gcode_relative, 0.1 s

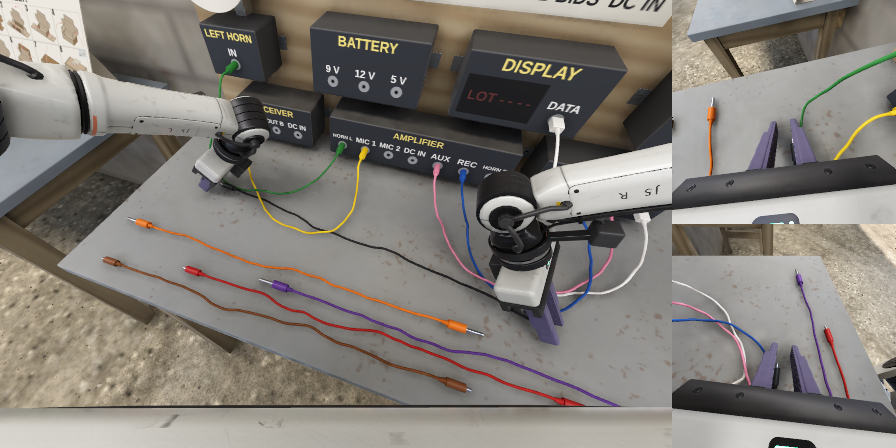R 273 -346 22, -37 -53 -76, -82 57 0, 24. L 606 292 21, 26 59 -77, 91 -41 0, 24. Base. Head 0 54. Camera 144 0 478, 59 0 -81, 0 -100 0

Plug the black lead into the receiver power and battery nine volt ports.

T1 G91 G1 X1.9 Y-0.3 Z-0.5
T2 G91 G1 X1.5 Y-0.9 Z-1.0
